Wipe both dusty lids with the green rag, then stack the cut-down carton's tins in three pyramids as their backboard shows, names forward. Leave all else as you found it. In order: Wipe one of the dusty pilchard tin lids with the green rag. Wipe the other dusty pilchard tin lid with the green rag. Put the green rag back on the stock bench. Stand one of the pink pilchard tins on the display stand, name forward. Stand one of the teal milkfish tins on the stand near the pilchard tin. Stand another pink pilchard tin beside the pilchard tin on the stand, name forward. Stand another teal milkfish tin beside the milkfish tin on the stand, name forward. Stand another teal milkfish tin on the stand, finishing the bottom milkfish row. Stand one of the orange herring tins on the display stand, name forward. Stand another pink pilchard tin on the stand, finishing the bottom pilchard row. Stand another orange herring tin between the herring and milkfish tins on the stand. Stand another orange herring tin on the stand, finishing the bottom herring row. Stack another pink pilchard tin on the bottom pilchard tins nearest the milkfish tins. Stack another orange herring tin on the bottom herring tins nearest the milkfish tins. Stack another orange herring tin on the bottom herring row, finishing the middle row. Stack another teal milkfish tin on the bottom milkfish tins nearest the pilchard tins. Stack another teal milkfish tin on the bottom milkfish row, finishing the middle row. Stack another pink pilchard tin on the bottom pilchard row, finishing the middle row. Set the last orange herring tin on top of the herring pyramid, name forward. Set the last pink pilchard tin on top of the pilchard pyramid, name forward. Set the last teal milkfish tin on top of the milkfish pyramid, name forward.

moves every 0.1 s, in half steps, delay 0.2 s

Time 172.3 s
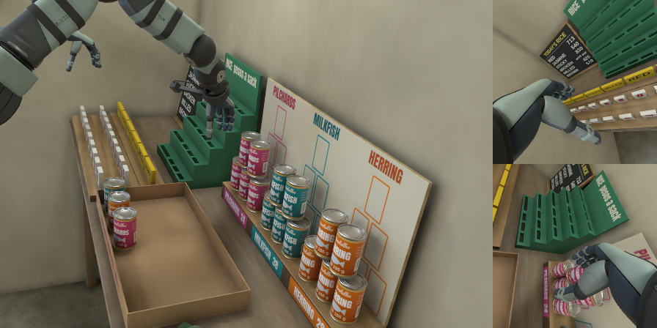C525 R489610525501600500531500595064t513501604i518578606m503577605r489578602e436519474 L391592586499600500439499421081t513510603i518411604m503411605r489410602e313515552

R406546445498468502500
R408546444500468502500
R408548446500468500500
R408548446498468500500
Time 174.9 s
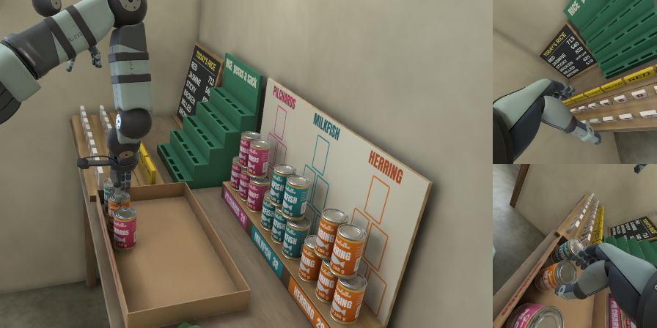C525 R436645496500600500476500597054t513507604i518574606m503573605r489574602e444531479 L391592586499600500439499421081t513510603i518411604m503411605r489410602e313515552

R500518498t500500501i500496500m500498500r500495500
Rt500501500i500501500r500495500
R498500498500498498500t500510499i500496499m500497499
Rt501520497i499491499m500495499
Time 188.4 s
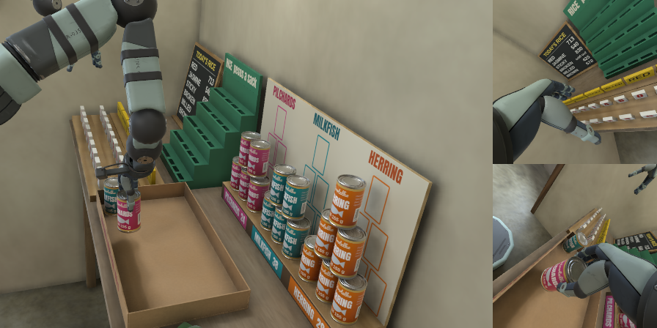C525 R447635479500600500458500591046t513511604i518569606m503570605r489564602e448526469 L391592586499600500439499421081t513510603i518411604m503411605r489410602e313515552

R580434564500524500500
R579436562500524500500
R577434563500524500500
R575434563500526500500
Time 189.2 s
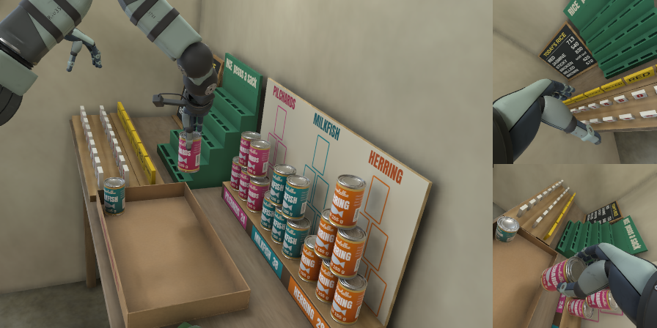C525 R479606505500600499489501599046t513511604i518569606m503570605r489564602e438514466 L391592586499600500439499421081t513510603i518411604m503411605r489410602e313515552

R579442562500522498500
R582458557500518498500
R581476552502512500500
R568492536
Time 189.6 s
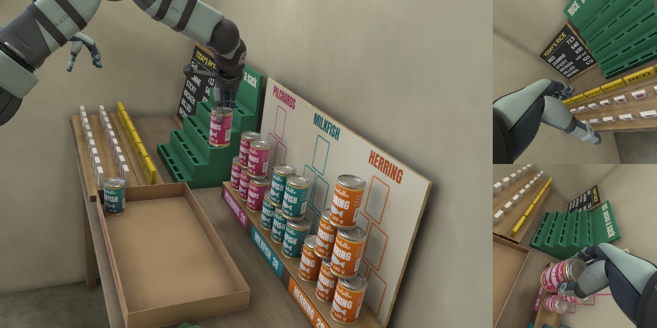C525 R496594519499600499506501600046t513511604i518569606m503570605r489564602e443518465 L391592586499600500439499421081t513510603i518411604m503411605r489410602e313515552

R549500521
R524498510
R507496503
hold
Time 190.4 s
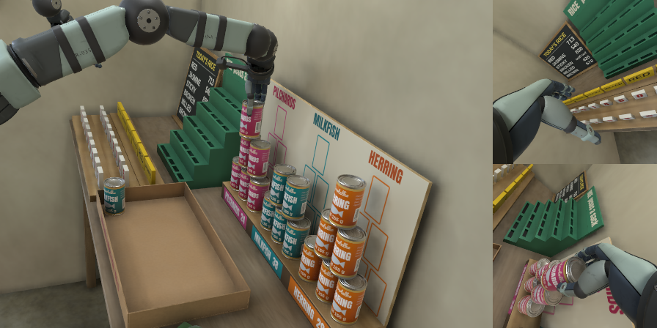C525 R512592528499600500512500599046t513511604i518569606m503570605r489564602e456534464 L391592585499600500439499421081t513510603i518411604m503411605r489410602e313515552

hold
R493496497
R491496498
hold
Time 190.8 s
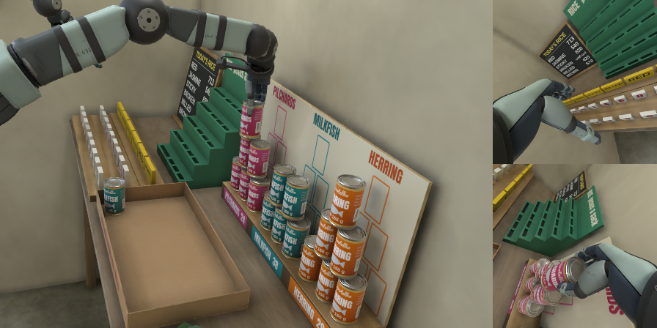C525 R512592528499600500512500599045t512511604i518569606m503570605r490564602e456534464 L391593586499600500439499421081t513510603i518411604m503411605r489410602e313515552

hold
hold
R505500505
R516502509
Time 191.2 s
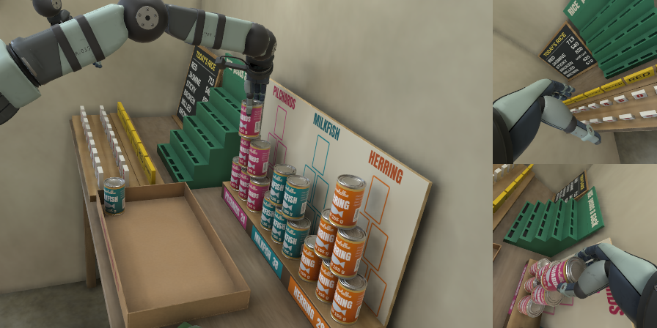C525 R512592528500600500512500599045t512511604i518569606m503570605r490564602e456533464 L391592586499600500439499421081t513510603i518411604m503411605r489410602e313515552

R518504509
R515506503502500498500
R506510501
R498510498
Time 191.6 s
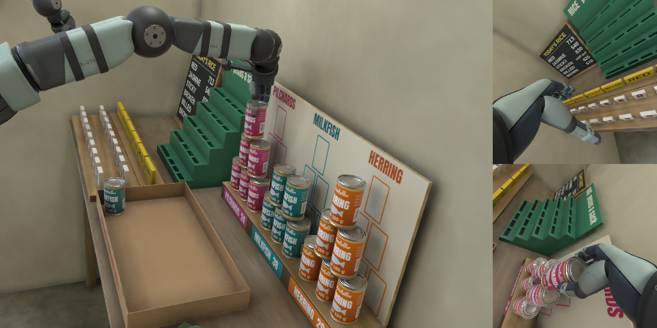C525 R515593530500600500512500599045t512511604i518569606m503570605r490564602e459540464 L391593586499600500439499421081t513510603i518411604m503411605r489410602e313515552

R494506499
hold
hold
hold
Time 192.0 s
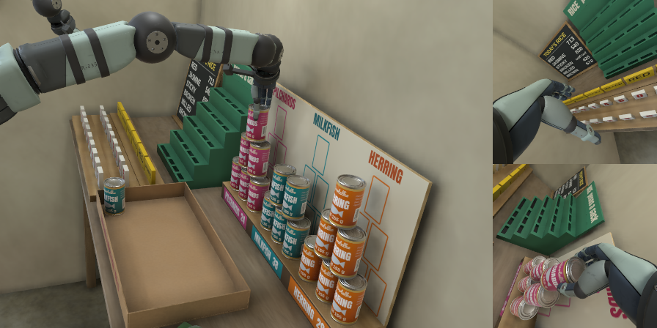C525 R516595530500600500511500599045t512511604i518569606m503570605r490564602e460542464 L391592585499600500439499421081t513510603i518411604m503411605r489410602e313515552

Rt500512498i500492499m500496499r500499500
R495496497t500501500i500500501m500500501r500499500
Rt500499500i500501500m500501500r500501500
Rm500501500
Ri500501500m500501500r500502500
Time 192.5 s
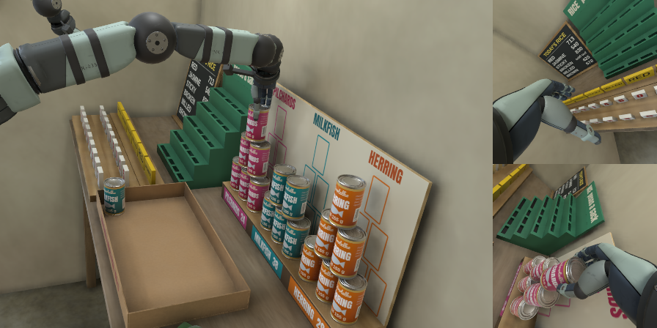C525 R516595530500600500512500599048t512509604i518570606m503571606r489564602e460542464 L391592586499600500439499421081t513510603i518411604m503411605r489410602e313515552

Rt500499500i500501500m500501500r500502500
Rt500496500i500505500m500505500r500505500
Rt500491500i500508500m500508500r500512500
Rt500493500i500506500m500506500
Rm500502500
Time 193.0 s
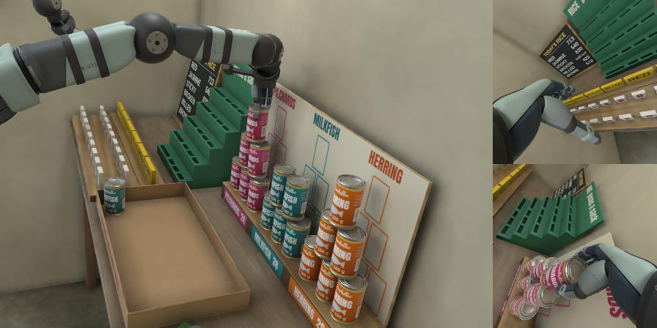C525 R516594530500600500512500599052t512507604i518572606m503573605r489567602e460542464 L391592586499600500439499421081t513510603i518411604m503411605r489410602e313515552

R495496497t500499500m500499500
R495476497
R491454498e502502498
R469442490e484462499
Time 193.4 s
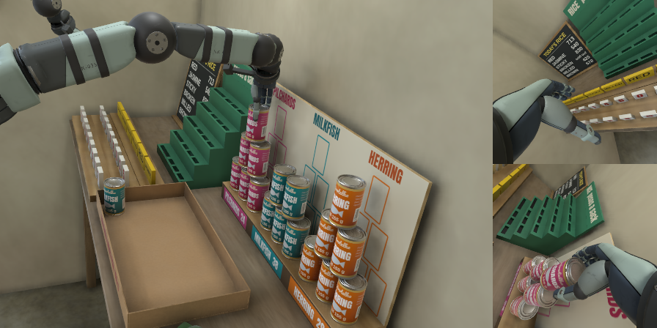C525 R516594530500600500512500599065t512501604i518578606m503578605r489578602e460542464 L391592586499600500439499421081t513510603i518411604m503411605r489410602e313515552

R445446478e456414504
R417472471500496500500t501501500e428396520
R400506468500494500500e415412535
R399536471500492500500e420438538
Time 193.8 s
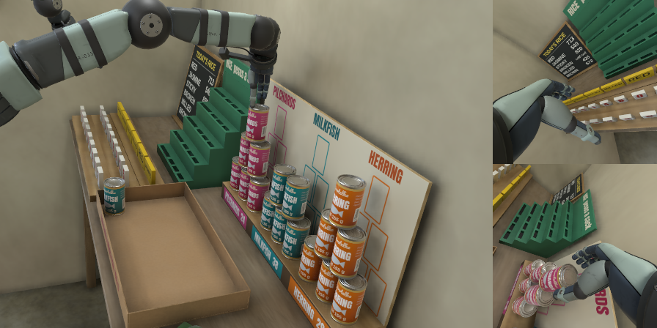C525 R512585528500600500511500599064t512501604i518578606m503578606r489578602e455532464 L391592586499600500439499421081t513510603i518411604m503411605r489410602e313515552

R402554476498490502500
R407566481498486502500
R407570483498484502500
R405570484500484500500
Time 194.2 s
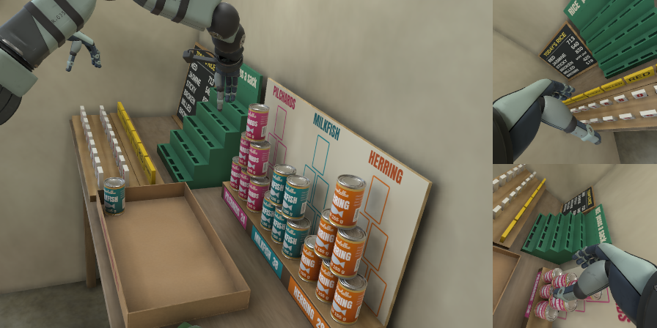C525 R491590523501600500505499600063t513502604i518578606m503578606r489578602e438517471 L390592586499600500439499421081t513510603i518411604m503411605r489410602e313515552

R403568484500484500500
R404566486500486500500
R404566486498486502500
R406568486498484502500
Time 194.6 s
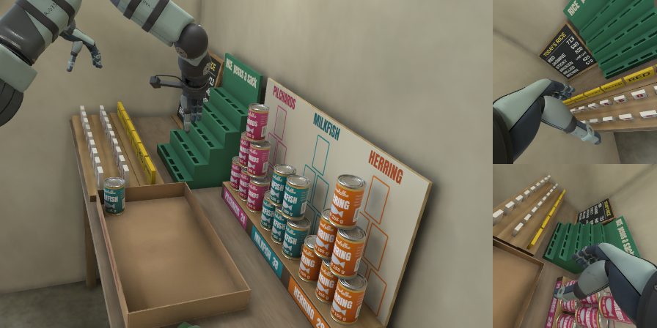C525 R472605520501600500494500600063t513502604i518578606m503578606r489578602e428516478 L391593586499600500439499421081t513510603i518411604m503411605r489410602e313515552

R408568485500484502500
R408568485500486500500e498512513
R407568483500486500500e506512509
R411562484500488500500e512516508
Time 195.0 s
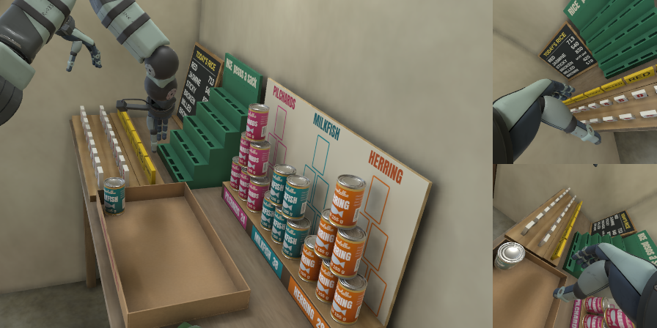C525 R454617517500600500484500599063t513502604i518578606m503578606r489578602e422519485 L391592586499600500439499421081t513510603i518411604m503411605r489410602e313515552

R418560485500492500500e509524517
R441550491500496500500
R466540494
R485526497
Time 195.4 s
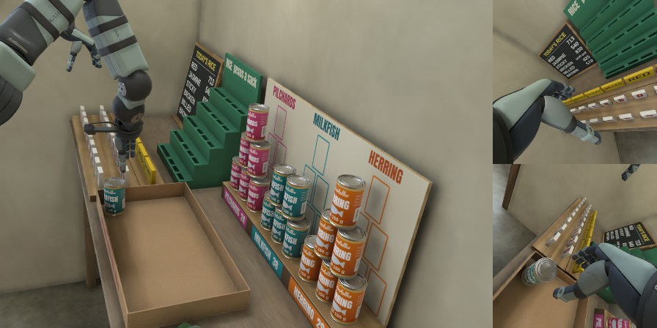C525 R433633514500600500475500597063t513502604i518578606m503578606r489578602e424522487 L391592586499600500439499421081t513510603i518411604m503411605r489410602e313515552

R493514495
hold
hold
R500498498
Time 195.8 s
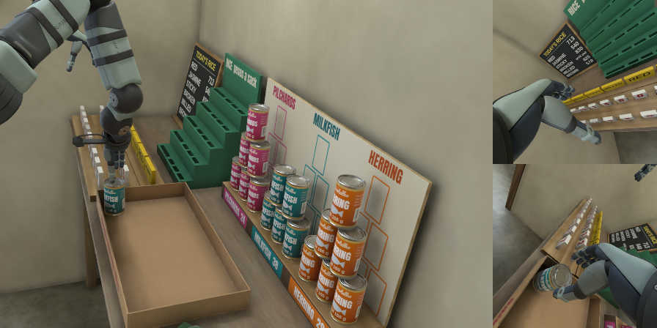C525 R428639514500600500474500597063t513502604i518578606m503578606r489578602e425527490 L391593586499600500439499421081t513510603i518411604m503411605r489410602e313515552

hold
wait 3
R504500497
hold
hold
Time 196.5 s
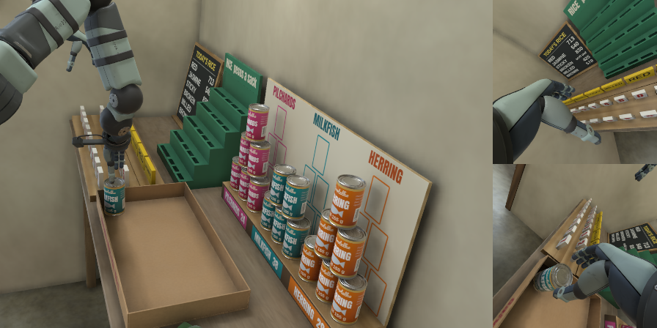C525 R428639513500600500474500597063t513502604i518578606m503578606r489578602e425527490 L391593586499600500439499421081t513510603i518411604m503411605r489410602e313515552

hold
R502512500500498500500t500503500m500498500r500498500
R502526500t500505500i500497500m500495500r500496500
R502536498t500505500r500495500
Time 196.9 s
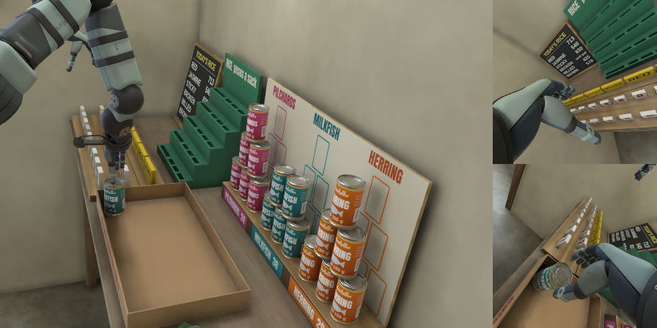C525 R429639513500600500474500597063t513502604i518578606m503578606r489578602e425527490 L391593586499600500439499421081t513510603i518411604m503411605r489410602e313515552

R502538498t500505500m500495500r500495500
R500534498t500505500i500498500m500495500r500495500
R500528498t500504500i500498500m500495500r500495500
R499518496t500504500i500497500m500495500r500495500
